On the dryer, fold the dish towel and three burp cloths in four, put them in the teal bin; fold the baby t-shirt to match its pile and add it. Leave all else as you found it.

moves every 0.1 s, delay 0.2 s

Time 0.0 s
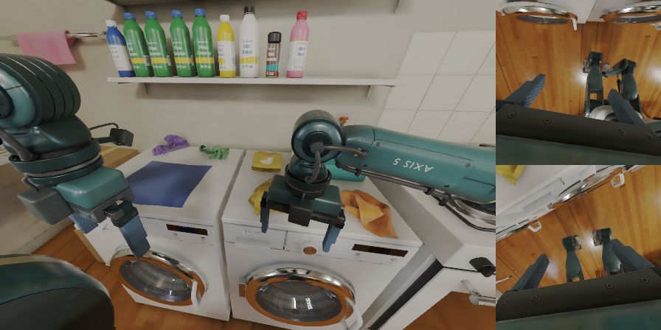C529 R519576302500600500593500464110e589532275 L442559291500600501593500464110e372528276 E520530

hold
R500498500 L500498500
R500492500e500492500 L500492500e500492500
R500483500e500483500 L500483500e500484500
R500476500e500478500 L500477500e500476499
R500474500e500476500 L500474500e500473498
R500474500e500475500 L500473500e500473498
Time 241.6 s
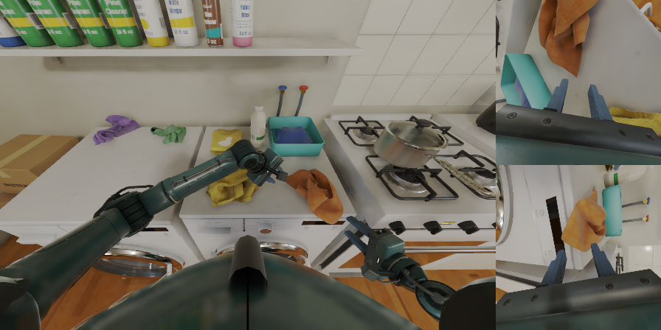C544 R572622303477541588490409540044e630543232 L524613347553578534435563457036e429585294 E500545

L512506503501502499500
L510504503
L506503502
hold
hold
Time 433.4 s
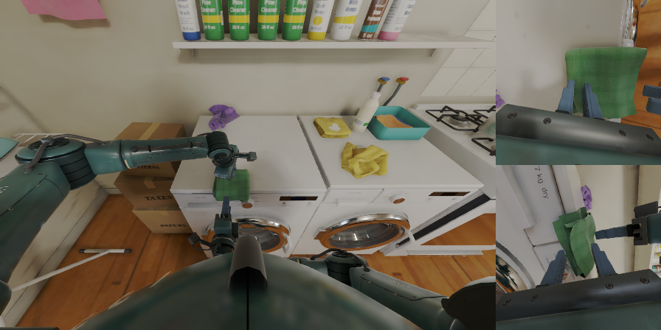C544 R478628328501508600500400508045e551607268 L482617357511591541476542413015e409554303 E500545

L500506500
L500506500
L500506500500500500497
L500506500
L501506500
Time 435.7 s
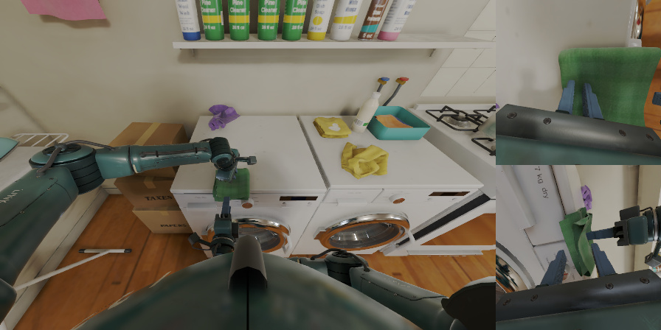C544 R478628328501508600500400508045e551607268 L482623360511591541476542413015e411557303 E500545

L500502508
L500501507
L500501505
hold
hold
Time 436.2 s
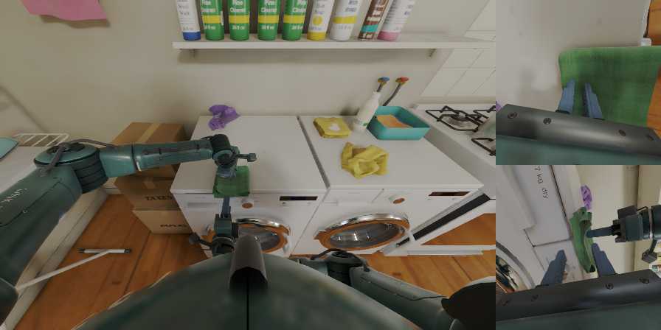C544 R478628328501508600500400508045e551607268 L482623363511591541476542413015e413557304 E500545

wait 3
R501499508500500500495
R502498516501500500491
R502497521
R502498519501500500497
R501499515
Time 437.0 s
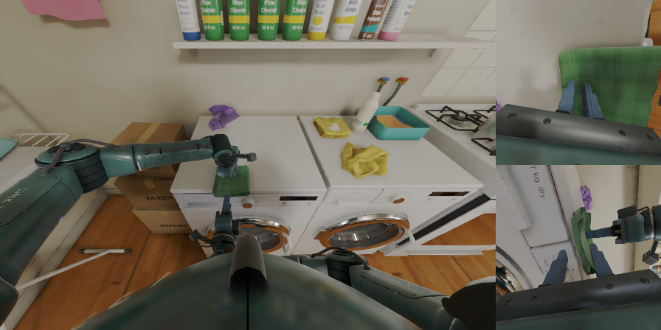C544 R478628331501508600500400508036e551606269 L482623363511591541476542413015e413557304 E500545

R500500511500500500497
R500500509
R500500507
R500500505
hold
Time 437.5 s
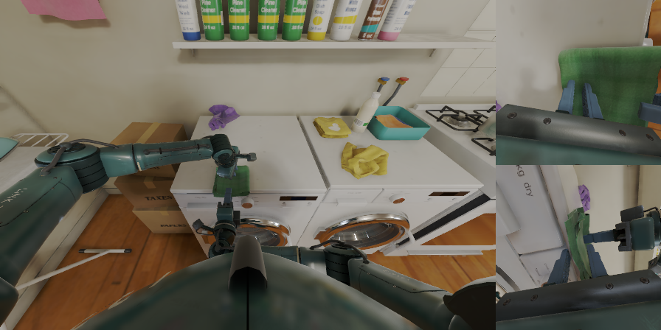C544 R478627339501507600500400507030e550605272 L482623363511591541476542413015e413557304 E500545

R500500500
R500500500500500500493
hold
hold
hold
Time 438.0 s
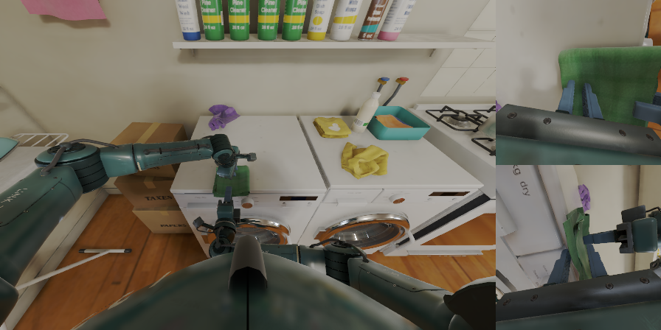C544 R479627340501507600500400507026e550605272 L482623363511591541476542413015e413557304 E500545

R500500500500500500493
hold
R500500501500500500484
hold
hold
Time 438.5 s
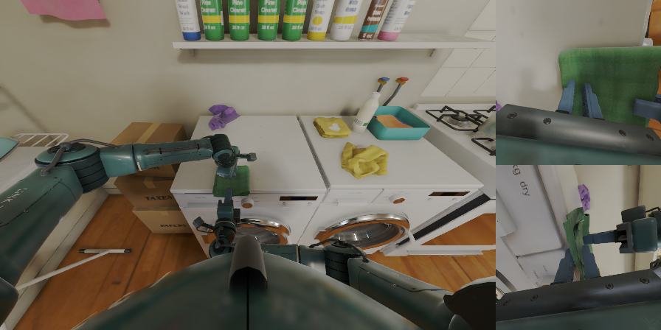C544 R478627340501507600500400507016e550605272 L482623363511591541476542413015e413557304 E500545

hold
hold
hold
L497495501
L495489501500500500504
R500502500 L493482501
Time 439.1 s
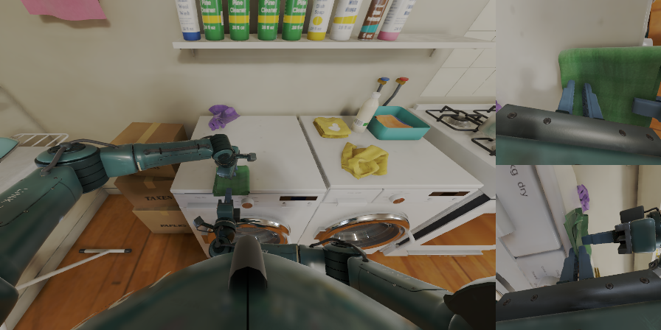C544 R478626340501506600500400506004e550604272 L482623363511591541476542413015e413558304 E500545

R500501500 L492478500500501500504
L490475500
R500500500 L489474500500500500500
R501498500 L484474497
R501496500499500500500 L480475494501500499505
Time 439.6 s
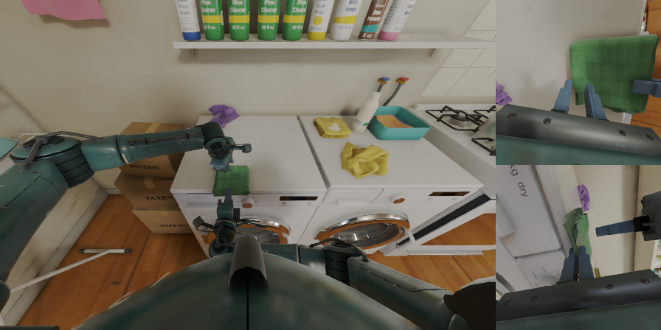C544 R478626340501507600500400507004e550604272 L478613363511591541475542413023e408553303 E500545

R502493500499500500500 L474478489503500499500
R502490500499500500500 L471479487504500499503e468488482
R502490501498500500500 L468479486503500499500e467487479
R502490501498500500500 L467478486503500499503e467487476
R502490500 L466477485503500499500
